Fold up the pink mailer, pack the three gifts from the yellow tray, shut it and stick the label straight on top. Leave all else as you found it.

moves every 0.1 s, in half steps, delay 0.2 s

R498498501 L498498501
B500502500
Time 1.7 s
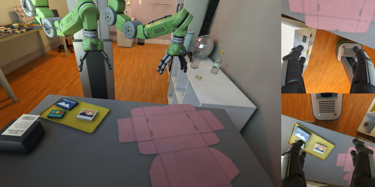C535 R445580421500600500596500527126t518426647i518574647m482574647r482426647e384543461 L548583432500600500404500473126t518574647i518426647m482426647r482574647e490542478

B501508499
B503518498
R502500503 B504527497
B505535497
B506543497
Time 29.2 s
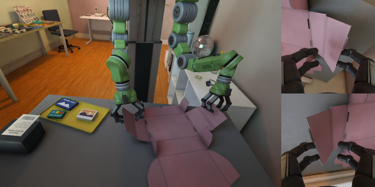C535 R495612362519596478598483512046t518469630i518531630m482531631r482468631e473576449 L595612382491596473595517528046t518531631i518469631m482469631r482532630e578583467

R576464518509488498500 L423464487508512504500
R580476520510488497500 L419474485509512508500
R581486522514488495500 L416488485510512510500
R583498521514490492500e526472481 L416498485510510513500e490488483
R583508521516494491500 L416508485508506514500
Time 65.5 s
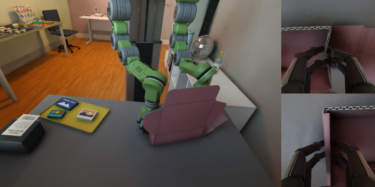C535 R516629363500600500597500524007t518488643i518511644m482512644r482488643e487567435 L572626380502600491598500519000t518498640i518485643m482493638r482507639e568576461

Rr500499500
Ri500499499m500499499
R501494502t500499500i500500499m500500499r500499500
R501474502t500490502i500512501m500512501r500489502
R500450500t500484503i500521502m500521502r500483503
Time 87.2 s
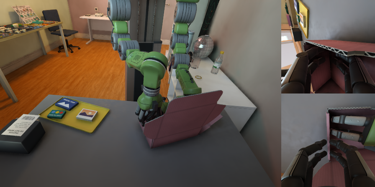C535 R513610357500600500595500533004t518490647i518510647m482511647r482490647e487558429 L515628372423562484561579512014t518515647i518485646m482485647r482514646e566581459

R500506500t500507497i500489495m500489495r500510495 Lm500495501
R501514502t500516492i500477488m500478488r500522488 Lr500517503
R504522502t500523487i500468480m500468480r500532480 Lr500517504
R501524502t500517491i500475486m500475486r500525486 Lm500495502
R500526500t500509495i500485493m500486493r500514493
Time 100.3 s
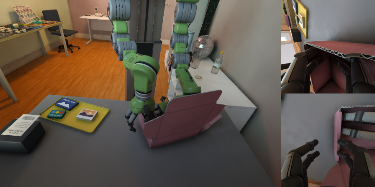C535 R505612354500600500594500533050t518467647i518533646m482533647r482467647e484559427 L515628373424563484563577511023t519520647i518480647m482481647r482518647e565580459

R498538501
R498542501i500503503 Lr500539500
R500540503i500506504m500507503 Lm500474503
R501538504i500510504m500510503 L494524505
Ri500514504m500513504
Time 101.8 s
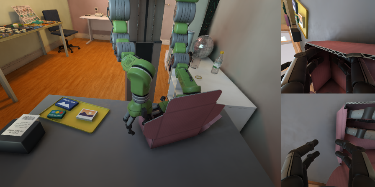C535 R504615353502600498594498533044t518467647i518527647m482528646r482467647e483560427 L515628373425564484563577511023t518520647i518480647m482481647r482520648e565580459

R513488508i500526500m500523502 Lr500534500
R517476510i500526500m500522501 Lr500534500
R514486509501498502500 Lr500534500
R508500504i500502500m500505499 Lr500534500
R500508500i500485500m500488499
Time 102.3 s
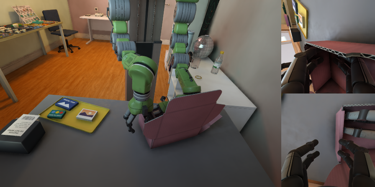C535 R505612354501600500595499533061t518467647i518544648m482541649r482467647e484558427 L515628373425564484563577511023t518520647i518480647m482480647r482519647e565580459

R499510498i500481500m500484499 Lr500535501
R497512500i500486499m500487499 Lm500476503
R499510498m500493499
Ri500497499 Lm500477503
R497506500i500498500 Lr500536502
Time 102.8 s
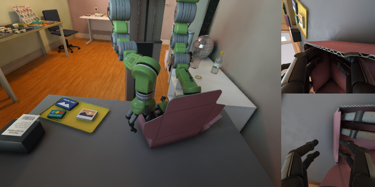C535 R506613354500600500594500533053t518467647i518536647m482536648r482467647e485559427 L515628373425564484563577511023t518520647i518480647m482479647r482518646e565580459

Ri500498500m500497499
Ri500497500
Lm500478503
Rm500497500
R496502498t500503500i500499500m500499500r500503500 Lr500536501
R496496498t500506500m500500501r500505500
R497488500i500499500m500500501r500505500 Lm500479503
R504488499496500511500t500506500i500499500m500499500r500505500 Lm500479504
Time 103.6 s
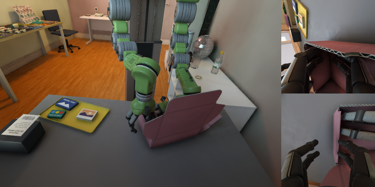C535 R506613354500600500594500533051t518467647i518534647m482534646r482467647e484559427 L515628373425564484563577511023t518520647i518480647m482479647r482519647e565580459

R516494498493500520500t500506500r500506500 Lr500536502
R524498499490500527500t500506500r500506500
R524500499490500527500t500506500m500501500r500506500 Lm500479504
R522500499489500528500t500506500m500501500r500506500
R522502499490500527500t500506500r500506500
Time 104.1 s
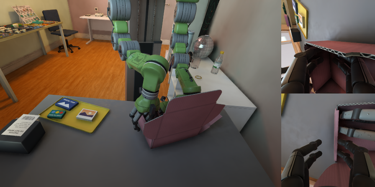C535 R508611354488599496594512533041t518477647i518534647m482534647r482475647e489558428 L515628373425564484563577511023t518520647i518480647m482480647r482520647e565580459

R523502500490500527500t500506500r500506500
R522500499490500527500t500506500r500506500 Lr500534500
R522500499489500528500t500506500r500506500 Lm500479503
R520502500489500526500t500506500r500506500
R513506500493500518500t500506500r500506500 Lm500480503r500534501
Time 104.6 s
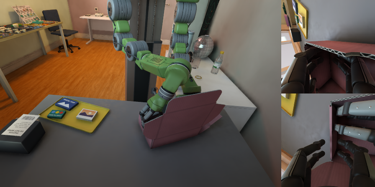C535 R514611354464593488587538531032t518486647i518534647m482535647r482484647e498558428 L515628373425564484563577511023t518520647i518480647m482480647r482520648e565580459

R502510499t500506500r500506500 Lr500534501
R496512498r500506500
R496514498t500502499i500498500m500498500r500502499
R499518498t500507497i500489498m500489498r500510496e500514500 Lr500533501e499500496
R499520498t500501500i500498500m500498500r500503500 Lm500481503
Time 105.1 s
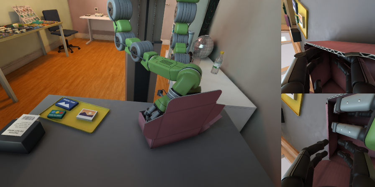C535 R516612353453587483582550528023t519495647i518534647m482535647r482492647e503558428 L515628373425564484563577511023t518520647i518480647m482480647r482519647e565580459

R497514500i500495500m500495500r500499501
Rt500499501i500496501m500496501
hold
Ri500495500m500495500
Ri500495500m500495500
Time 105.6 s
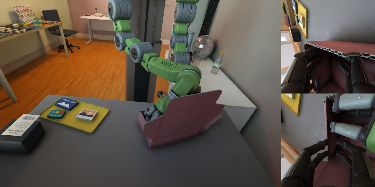C535 R517614353453586483582550528015t519496646i518527647m482528647r482494647e503560427 L515628373425564484563577511023t518520647i518480647m482480647r482519647e565580459

Ri500495500m500495500
Ri500493500m500494500 Lm500482503
Ri500491500m500491500
Ri500491499m500491499 Lr500532501
Ri500490498m500491499
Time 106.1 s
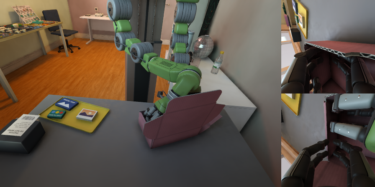C535 R517614353453586483582550528007t519496647i518520647m482521647r482494647e503559427 L515628373425564484563577511023t518520647i518480647m482480647r482519647e565580459

Ri500490498m500490498
Rm500492498
hold
Lm500483503
R494514499
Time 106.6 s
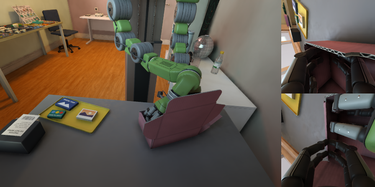C535 R517614353453586483582550528000t519496647i518509646m482508645r482493647e503559427 L515628373425564484563577511023t518520647i518480647m482480647r482519647e565580459

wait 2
R492516499
R489520498
R486526498
R486534498i500496498 Lm500484503r500531501
R486540498
R486546498
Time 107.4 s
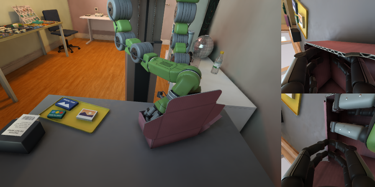C535 R516614353452586483582550528000t519496646i518508646m482507645r482493647e503560427 L515628373425564484563577511023t518520647i518480647m482480647r482519647e565580459

R486546498
Rm500497499
Ri500496498m500496499
hold
R490538500 Lm500484503
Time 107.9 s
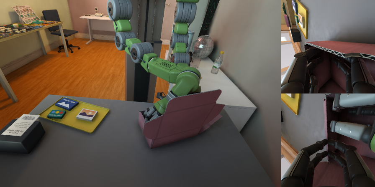C535 R516615353452586482581551528000t519493647i518506645m482506645r482492647e503560427 L515628373425564484563577511023t518520647i518480647m482480647r482519647e565580458

R494520499502500499500
R497500500502500496500
R493484500512500469500i500499500m500499499 Lr500530501
R488472504521500442500i500499501m500499499 Lm500485503
R489468506527500425500
R496474508530500423500i500499500m500499500
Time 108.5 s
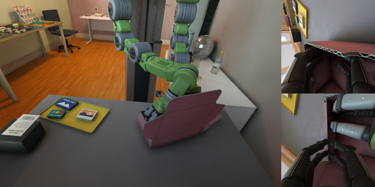C535 R516613353464592487587539531000t519494648i518505644m482505644r482492647e501559427 L515628373424564484563577511023t518520647i518480647m482480647r482519647e565580459

R508486507531500422500m500499500
R515496506530500420500
R519500508529500421500
R518502511529500421500
R520504510530500420500e452520473 Lm500486502e498500494
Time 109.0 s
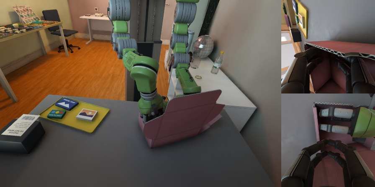C535 R520609356529595510590469532000t519493648i518506645m482505645r482492648e484555424 L515628373424564484563577511023t518520647i518480647m482480647r482519647e565580459

R519506508527500425500
R512510506519500451500
R504512502 Lm500487503
R500516500e497516500 Le498500494
R500518500499502498500
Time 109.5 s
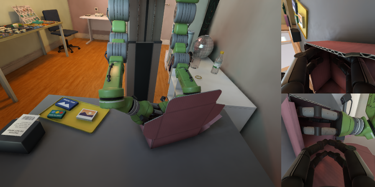C535 R525609359574562526559422521000t519493648i518506645m482505645r482492648e474559418 L515628373425564484563577511023t518520647i518480647m482480646r482519647e565580459

R500520500
R500520500
R500522500 Lm500488503
R501528502
R502532503
